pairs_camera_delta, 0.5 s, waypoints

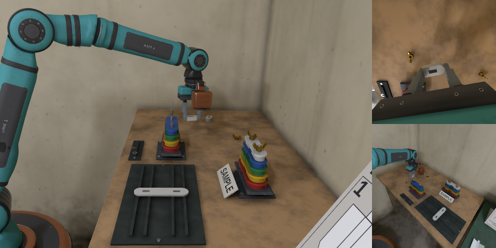R 24 -31 1274, -3 94 33, 96 -6 28, 48. Camera 465, 3 -94 -33

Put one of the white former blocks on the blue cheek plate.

position x=-33 y=-56 z=-85 rotation rx=+1.4 ry=-40.2 rz=-13.9 grip=-11
